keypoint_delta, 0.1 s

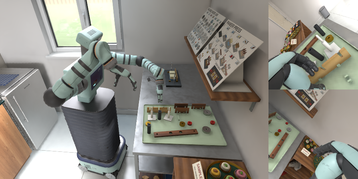R -63 438 663, 0 100 0, 96 0 -29, 81, tips 13 -10 103, 18 89 104, 3 90 105. L 155 781 985, 1 100 0, -9 0 100, 28, tips 13 -19 104, 20 -60 105, 5 -59 105. Base. Camera 874, -2 57 82, 100 4 0

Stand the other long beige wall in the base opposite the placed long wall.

R500500500 L488506476505499505492499496t499500500i500500500 B500500500
